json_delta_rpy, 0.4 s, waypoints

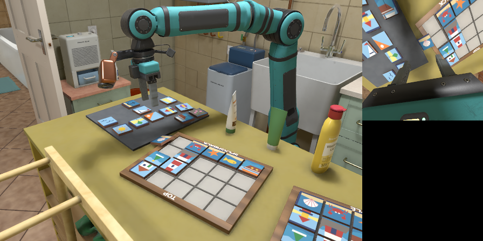R 704 -159 154, -3 13 -99, 23 97 12, 65. Camera 1180 494 507, -60 -64 -47, -73 68 1

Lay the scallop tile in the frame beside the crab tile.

{"arm": {"position": {"x": -4.2, "y": 8.2, "z": -0.6}, "rotation": {"roll": 3.4, "pitch": -8.6, "yaw": 44.1}}}
